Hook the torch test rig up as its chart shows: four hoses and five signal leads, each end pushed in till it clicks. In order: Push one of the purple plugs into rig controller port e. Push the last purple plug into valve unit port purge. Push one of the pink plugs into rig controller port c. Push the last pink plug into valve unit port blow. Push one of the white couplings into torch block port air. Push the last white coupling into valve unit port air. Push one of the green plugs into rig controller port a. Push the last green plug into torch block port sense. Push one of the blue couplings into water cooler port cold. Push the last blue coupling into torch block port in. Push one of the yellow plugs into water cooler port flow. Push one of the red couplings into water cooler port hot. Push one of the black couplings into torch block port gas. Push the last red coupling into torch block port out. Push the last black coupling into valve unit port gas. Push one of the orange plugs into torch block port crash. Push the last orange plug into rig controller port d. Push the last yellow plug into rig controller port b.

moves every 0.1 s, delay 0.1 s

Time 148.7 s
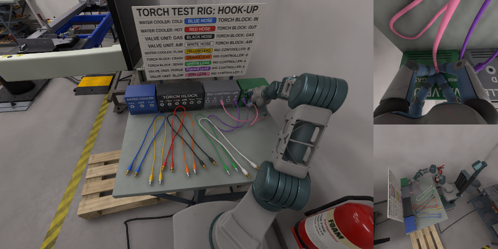C549 R595649438497573568426452548006t500485653i522500657m500510651r491500651e582562336 E494549

R500490491t500487505m500515506
R499482484499501501500t500490503i506500501e499489480
R496473472497505503500t500497501i503500501
R492471460494510505500t500501499i501500500
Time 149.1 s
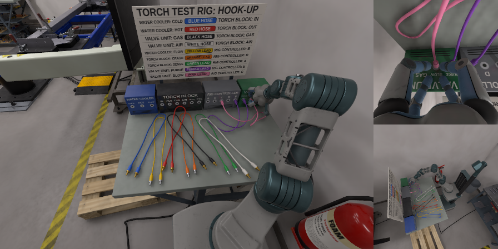C549 R595643433497574567428452550035t500472658i527500657m500525657r475500657e581559331 E494549

R488475455489519509500t500502499i499500500
R486482455485526513500i499500500
R487488457483531513500
R488491456483533512500
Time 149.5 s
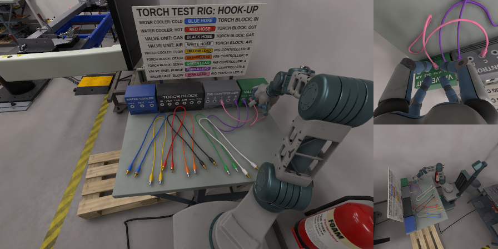C549 R591634414504584554453454575034t500473657i526500657m500526657r474500657e574550316 E494549

R486494456484535509500
R486496456485536507500
R485498456486536505500
R486500456487536503500
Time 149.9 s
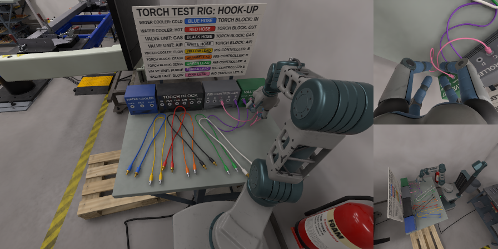C549 R586631394515594530503469595034t500473657i526500657m500526657r474500657e565547308 E494549

R486501456487537501500
R486503456487537499500e487500503
R485505456488537496500e488500506
R485506456489537494500
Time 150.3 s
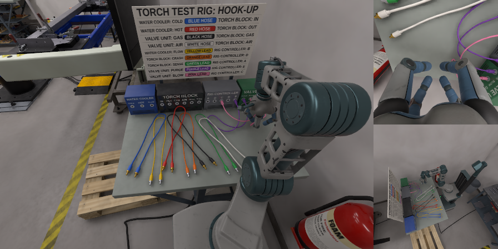C549 R581632375523597504552484584034t500473657i526500657m500526657r474500657e559547306 E494549

R484507457490537491500
R485509457490537489500
R486511457491536487500
R486513457491535485500
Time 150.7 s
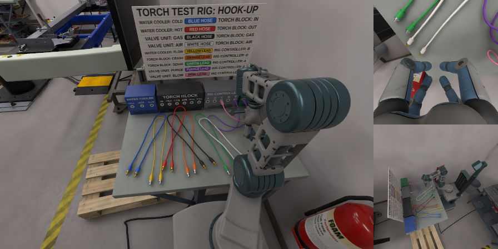C549 R576635356531592477586483548034t500473657i526500657m500526657r474500657e553547308 E494549

R485515458491534483500
R486518459492532481500
R487524460494527482500
R488528463495521485500
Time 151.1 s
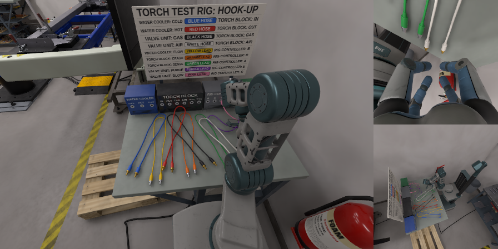C549 R571642337536580452592463507034t500473657i526500657m500526657r474500657e545547315 E494549

R491526475497512492500
R495521489e509502509
R498514495501501500500e519501501
Re513501498
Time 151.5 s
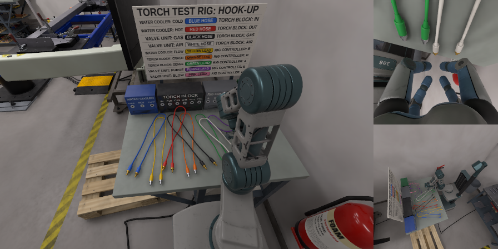C549 R568652328537574444588452495034t500473657i526500657m500526657r474500657e542548322 E494549

hold
R499499501500500501500
R501500500
hold
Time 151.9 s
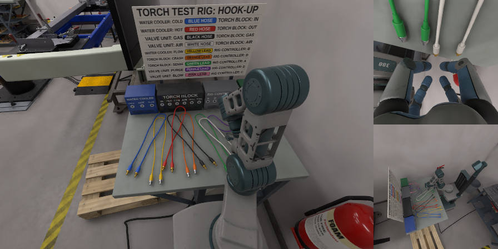C549 R568653327537574444588452494034t500473657i526500657m500526657r474500657e545549322 E494549

hold
hold
R500501501
R498505504499501499500
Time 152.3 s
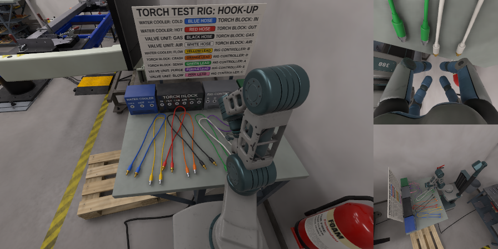C549 R568653327536574444588453494034t500473657i526500657m500526657r474500657e545549322 E494549

R496511507498502498500
R495516508496503498500
R496518508496504498500
R497517506498503499500
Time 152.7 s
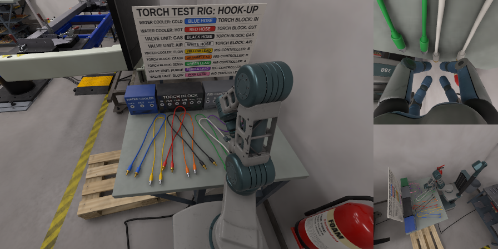C549 R566658330536571439586450494034t500473657i526500657m500526657r474500657e542551331 E494549

R498515503
R499510500500500500500
R500509501
R502508501t500492504
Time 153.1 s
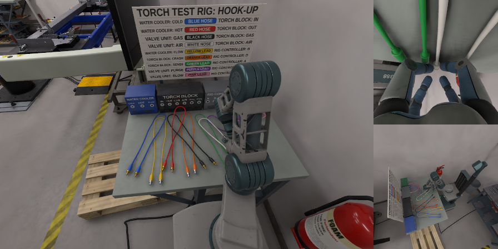C549 R565663331535570437586450493026t500481654i526500657m500526657r474500657e541555339 E494549

Rt500489505
Rt500485506
Rt500484507
Rt500482507
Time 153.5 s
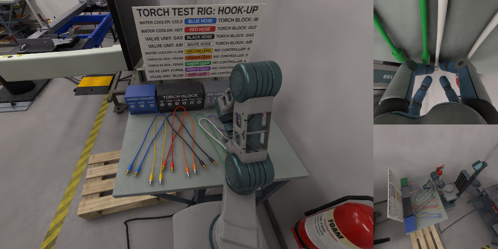C549 R565663331534570438587451492025t500483654i526500657m500526657r474500657e541555339 E494549

Rt500480507
Rt500479507
Rt500478507
Rt500488506i496500500m500496500r504500500
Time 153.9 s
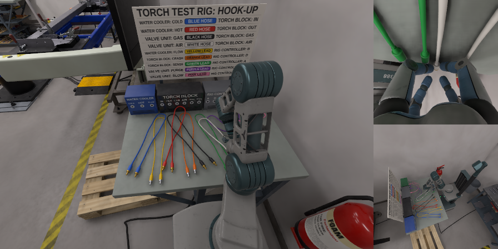C549 R565662331534571438587452492027t500480655i526500657m500526657r474500657e541554339 E494549

R502507500t500504503i488500500m500488500r512500500
R502506501t500506502i488500500m500488500
R502505500t500504498i489500495m500489495r511500495
Rt500513491i472500483m500476484r524500484
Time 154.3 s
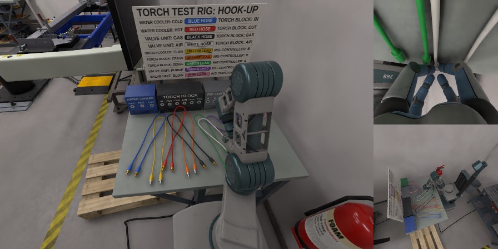C549 R565663331534571438587451492011t500486657i520500659m500516658r484500658e541554338 E494549

Rt500522483i460500469m500466472r534500472
Rt500525483i456500466m500467473r533500472
hold
Ri456500466r532500474
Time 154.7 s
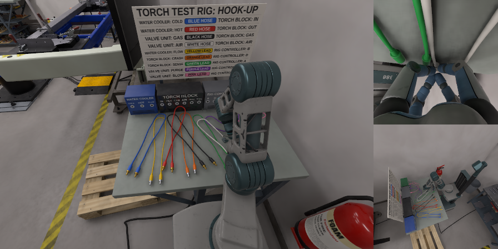C549 R565663331535570438586450492002t500487654i519500657m500508652r491500652e541555339 E494549

R501502499t500520487i462500473m500475481r526500480
R501500499t500505496i481500488m500494495r508500494
R501499499t500490502i502500499m500513504r488500504
R500498499t500486503i507500501m500518506r483500505
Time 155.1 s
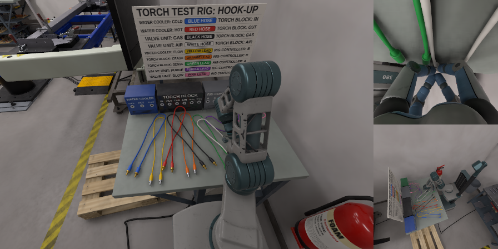C549 R565663331535570438586450492004t500486655i519500657m500509652r490500653e541555339 E494549

R500493500t500486504i509500502
R500487500t500487504
R503478495t500494502i503500501m500504501
R506472489t500501500
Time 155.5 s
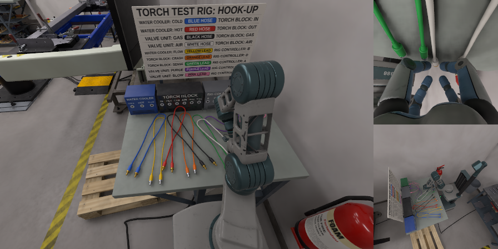C549 R565659331536570438586450493036t500471658i526500658m500525658r475500657e541553336 E494549

R506479489t500503499
R503491495t500503499
hold
R500500500
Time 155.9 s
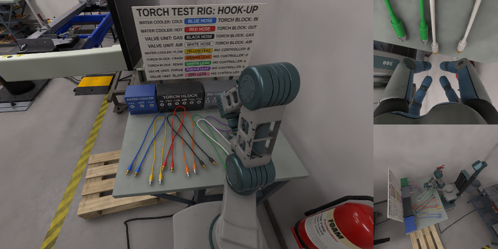C549 R567652328536570438586450492035t500473658i527500658m500526658r474500657e543550327 E494549

hold
hold
hold
hold
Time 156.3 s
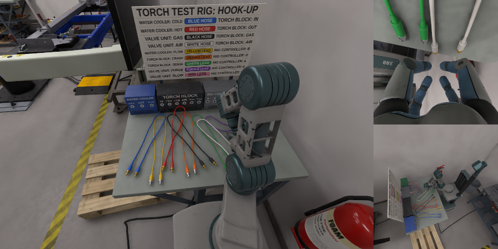C549 R567652328536569438586449493034t500473658i527500658m500526658r474500657e543550327 E494549

hold
hold
hold
hold
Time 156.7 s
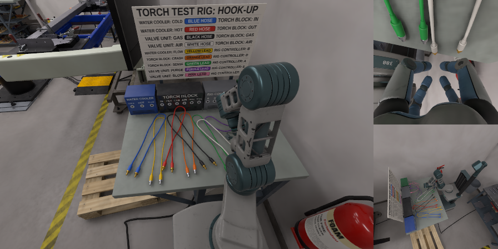C549 R567652328536569438586449493034t500473658i527500658m500526658r474500657e543550327 E494549

hold
hold
hold
hold
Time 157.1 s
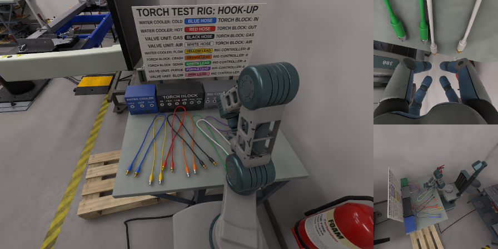C549 R567652328536569438586449493034t500473658i527500658m500526658r474500657e543550327 E494549

hold
hold
R498506501500499500500
R496514502500498500500
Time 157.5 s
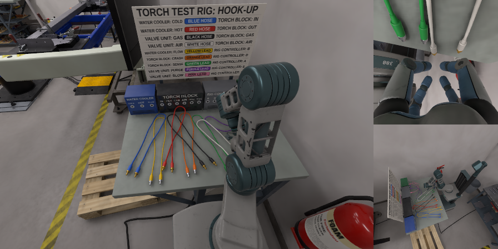C549 R567652328536570438586449493034t500473658i527500658m500527658r474500657e543550327 E494549

R495519502500497500500
R496521501500497500500
R498519500501498500500
R498516501
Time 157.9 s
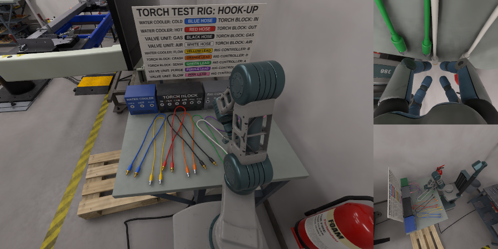C549 R566660328539569439586449496034t500473658i527500658m500527658r474500657e540552334 E494549

R499511501
R500507501
Ri501500500
R500503500
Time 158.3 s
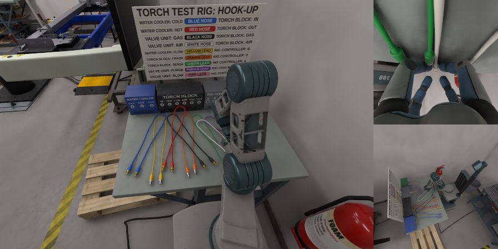C549 R565664329539569439586449496032t500476657i524500657m500527658r474500657e538554338 E494549

Rt500497501i504500501
Rt500496501
Rt500495502i505500502
Ri506500502
Rt500494502
Rt500496501i504500501m500487499r511500500
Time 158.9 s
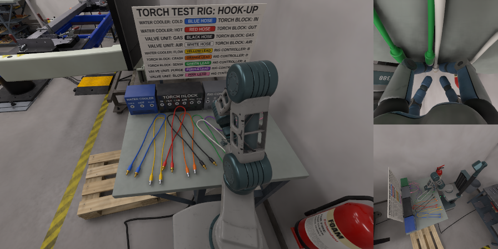C549 R565664328539569439586449496031t500477656i523500656m500527658r474500657e538554338 E494549

R501503501t500497501i503500501
Ri502500501m500494499r506500500
R501502501500499500500t500509497i485500494m500488492r512500492
Rt500520490i469500482m500474480r526500480
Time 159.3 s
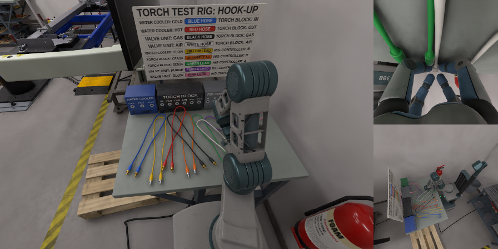C549 R565664329539569439586449496021t500477656i523500656m500516657r483500657e538554338 E494549

Rt500527483i460500470m500465470r535500469
Rt500520488i468500479m500478483r522500483
Rt500514492i476500485m500487490r514500490
Rt500510496i483500491m500493496r508500496
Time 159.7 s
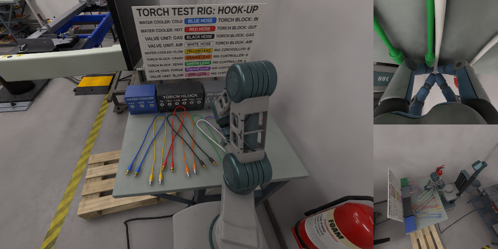C549 R565664329539569440586449497009t500481654i518500655m500508650r491500651e538555339 E494549

Rt500509496i484500491r507500496
Rt500510496i483500492m500493496
hold
R500499500
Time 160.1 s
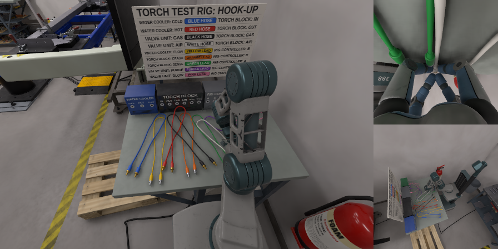C549 R565664329539569440586449497011t500480655i519500655m500509651r490500652e538555339 E494549

R498491501500500501500t500514494i478500488m500488493r513500493
R495481504500498502500t500513494i479500488m500489493r512500493
R488472512502492507500t500511495i482500491m500492496r509500495
R481468519503484513500t500514493i478500487m500487492r513500492
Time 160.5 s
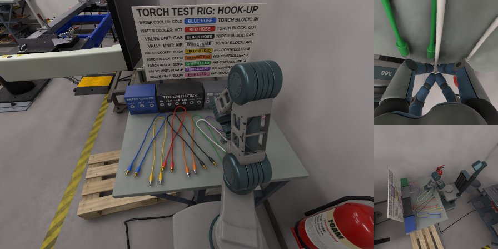C549 R564659330539571441587451499010t500480655i519500655m500509651r490500652e539553334 E494549

R476470524504477518500t500517491i473500484m500483489r517500489
R474475526505473520500t500520489i469500480m500479486r521500485
R473479529506470519500t500523487i466500476m500476482r525500482
R472482529506469518500t500525484i463500472m500473478r528500477
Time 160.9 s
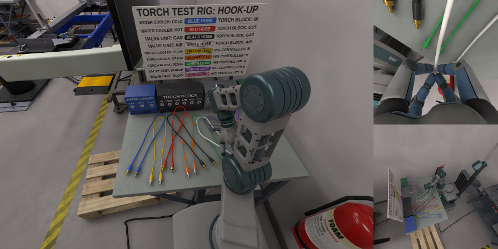C549 R553647341536584459593474528009t500481655i518500655m500508651r491500652e542547316 E494549

R472485530507468516500t500526483i461500470m500471476r530500476
R472487531508468514500
R472489531508467512500r529500476
R472490531508466510500
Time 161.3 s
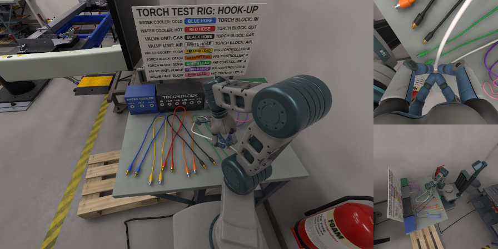C549 R541641354529594484574489566008t500481655i518500655m500508651r491500652e546547307 E494549

R472491532510466508500
R472493532511466506500
R472494532511466504500
R472496533512466502500
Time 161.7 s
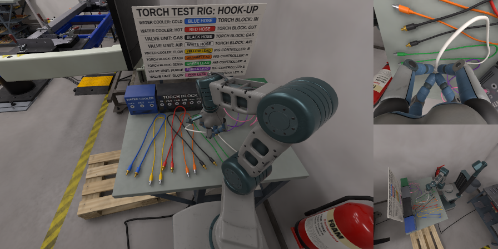C549 R528638368520597510534484593008t500481655i518500655m500508651r491500651e548547305 E494549

R473497533513466500500
R474498533514467498500
R474500534514467496500
R474502534515468494500
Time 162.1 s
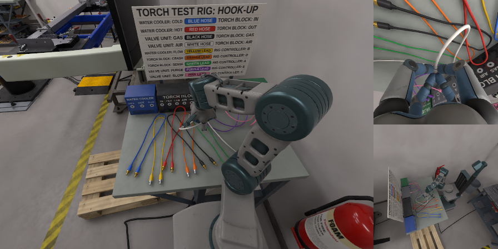C549 R516637383510593535486466593008t500481655i518500655m500508651r491500651e547547306 E494549

R475504535516468492500
R476506535517469491500
R477509538518470489500
R478512540518473488500
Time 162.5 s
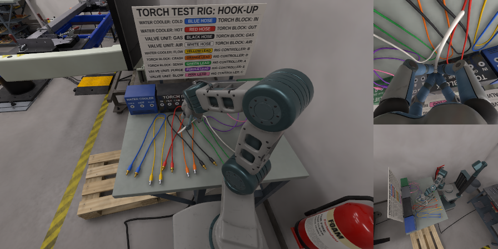C549 R504638398499582557443452567008t500481655i518500655m500508651r491500651e542547312 E494549

R479516542514481491500
R483520541508489495500
R489519533504495498500
R495515522
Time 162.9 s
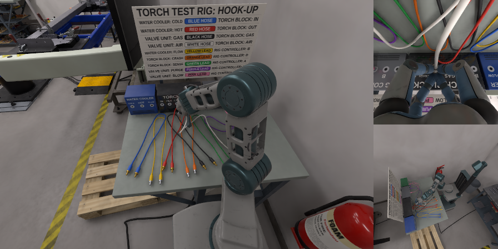C549 R496645415492572569423451542007t500481655i518500655m500508651r491500651e532550324 E494549

R499508510
hold
R501501500t500521488i467500477m500477483r524500482
Rt500516492i474500484m500484490r517500489
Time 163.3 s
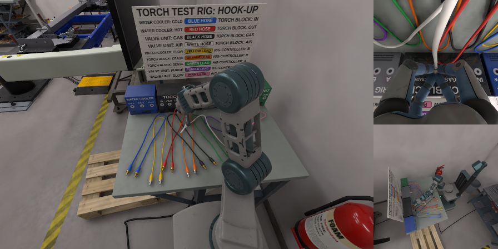C549 R495648419491571570423451541008t500481655i518500655m500508651r491500651e528553330 E494549

Rt500511495i482500490m500491495r510500494
Ri482500491m500492496r509500495
Rm500491495
hold
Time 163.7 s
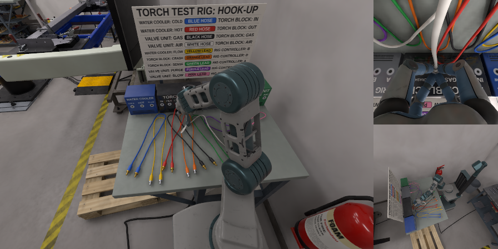C549 R495648419491571570423451541010t500480655i519500656m500509652r490500653e528553330 E494549

hold
hold
hold
R500500502502498500500
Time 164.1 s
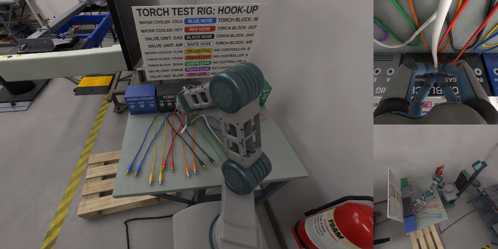C549 R495648419491571570423451541010t500480655i519500656m500509652r490500653e528553330 E494549

R499500503504497501500
R499500504503497501500
R499500505
R500500505
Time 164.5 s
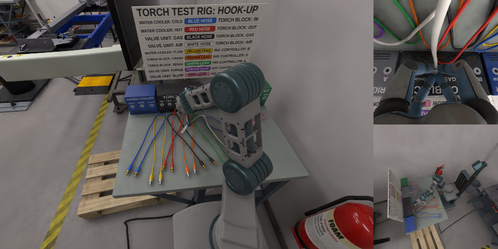C549 R494648421488569572422449537010t500480655i519500656m500509652r490500653e528553330 E494549

R500500504
R500500503
R500500503
hold
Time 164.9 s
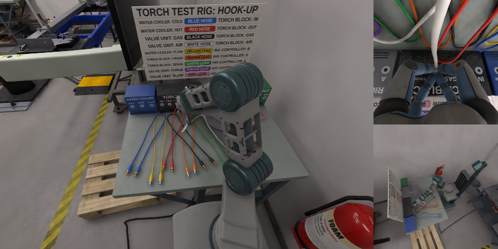C549 R494648422488569572422449537010t500480655i519500656m500509652r490500653e528554332 E494549

hold
Rt500515493i476500486m500486491r515500491
Rt500512495i481500490m500490494r511500494
Rt500513494i479500488m500488493r513500492
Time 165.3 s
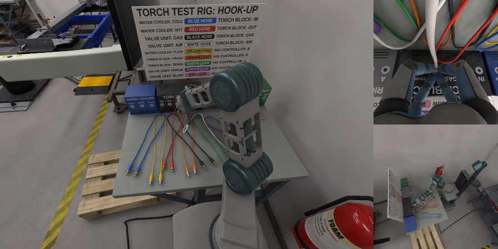C549 R494648423488569572422449537009t500481655i519500656m500509652r490500653e528554332 E494549

Rt500518490i472500482m500482487r519500487
R499500502t500521488i468500478m500478484r523500483
R499500503t500524486i464500475m500475481r526500480
R499500503t500526484i462500471m500472477r529500476
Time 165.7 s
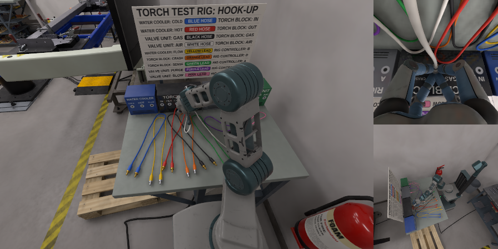C549 R494648423488569571422449537008t500481655i518500656m500508652r490500652e528554332 E494549

Rt500527483i460500469m500471475r531500474
hold
hold
R499500504
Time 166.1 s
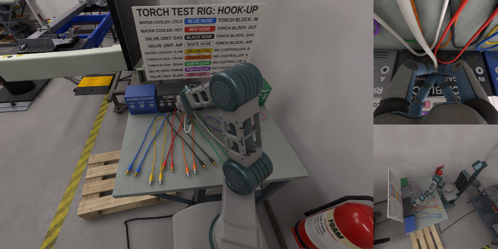C549 R494648423488569571422449537007t500482655i517500655m500507651r491500652e528554332 E494549

R499500505
hold
hold
hold
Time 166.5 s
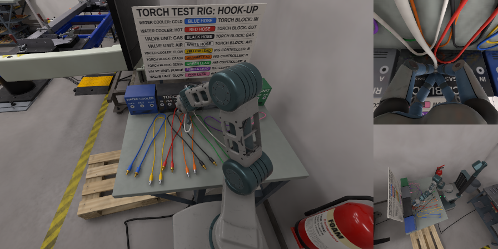C549 R494648424488569571422449537007t500482655i517500655m500507651r491500652e528554333 E494549

R500500503
R499499504
R499499504
R499500504
hold
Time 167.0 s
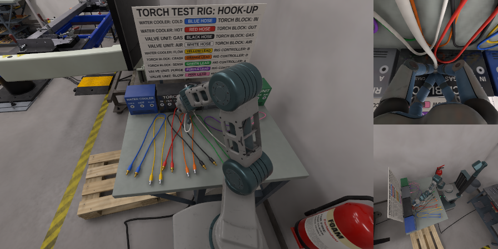C549 R494648424488569571422449537007t500482655i517500655m500507651r491500652e528554333 E494549

hold
R499499505
R499500506
R499500506
hold
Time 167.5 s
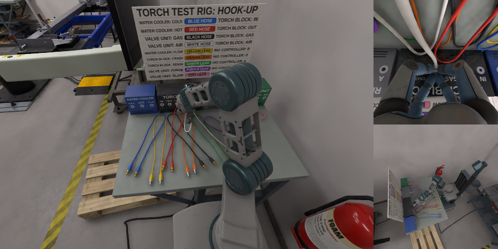C549 R494648425488569571422449537007t500482655i517500655m500507651r491500652e528555333 E494549

hold
R499499506
R499499508
hold
R499500507
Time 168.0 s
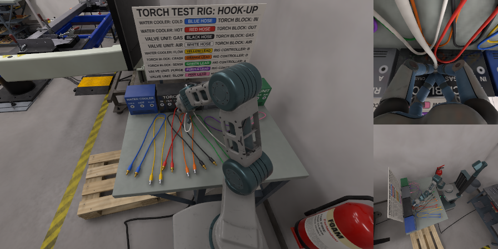C549 R494648425488570571422449537007t500482655i517500655m500507651r491500652e528555334 E494549

hold
hold
R500500502i461500469m500472476r530500475
R500500499t500519489i470500480m500481486r521500485
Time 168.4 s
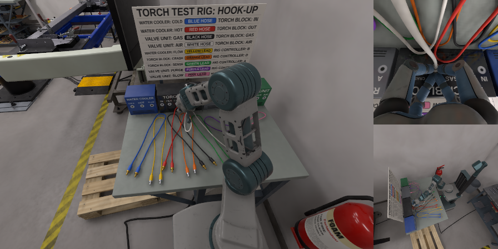C549 R494648426488569571422449537007t500482655i517500655m500507651r491500652e528555334 E494549

R500499497t500504498i491500495m500501500r501500499
R500497495t500494502i507500501m500517506r485500505
R502490491t500492502i509500502m500518506r484500505
R505482486t500492502i509500502
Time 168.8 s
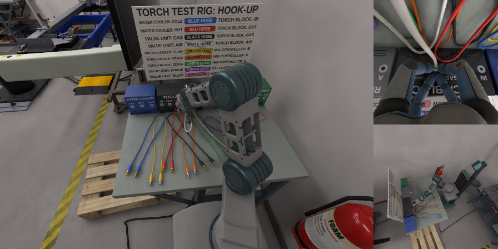C549 R494647424488569572422449537018t500478656i520500656m500515654r484500655e528554332 E494549

R514475478498503502500t500496501i505500501
R523474469494508504500t500499500e531487466
R529476464489516508500t500501500
R532482464484523511500i499500500
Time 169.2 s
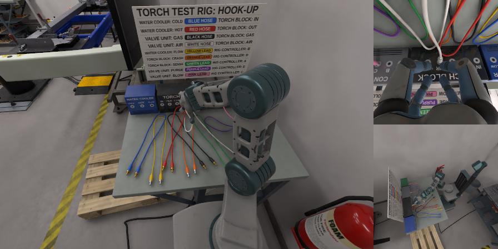C549 R501637414491572569428447545034t500473657i527500657m500526657r474500657e537549322 E494549

R531488465482528512500
R532491466482530512500
R533493467482532510500
R533495467483533508500
